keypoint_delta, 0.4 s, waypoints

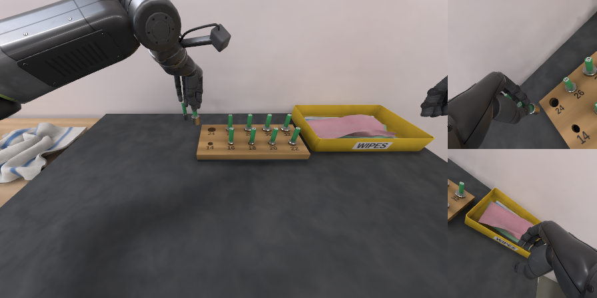R 417 148 248, 0 100 0, 5 0 100, 31, tips 15 24 124, 21 70 125, 4 70 125, -13 71 122, -28 72 109. L -81 196 394, -3 100 3, -16 2 -99, 1, tips 15 -37 124, 22 -50 125, 3 -57 126, -13 -47 121, -27 -49 109. Base. Head 0 22. Camera 306, 0 68 73, 100 0 0

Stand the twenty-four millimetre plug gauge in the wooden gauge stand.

R500500500500499504500499495t500500500i500500500m500499500r500500500l500500500 L542506492499499507499499498t499489496i500503499m501509496r500500500l500500500 B500500500 E500501
